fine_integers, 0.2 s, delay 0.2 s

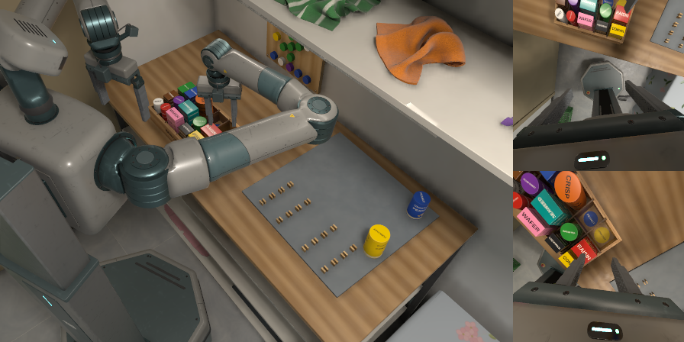R 509 -154 161, 1 0 -100, 39 -92 0, 63. L 284 11 338, 0 0 -100, 0 -100 0, 128. Base. Camera -333 -711 1177, 55 28 -79, 46 -89 0
50881,-15394,16135,-30801,-6179,-96,6345,28373,1056,33848,-31403,2,38,12800,0,0,0

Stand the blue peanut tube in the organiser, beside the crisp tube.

49473,-27124,15876,-30740,-6400,30,6345,28386,1066,33888,-31411,-1,33,12800,6,4,1
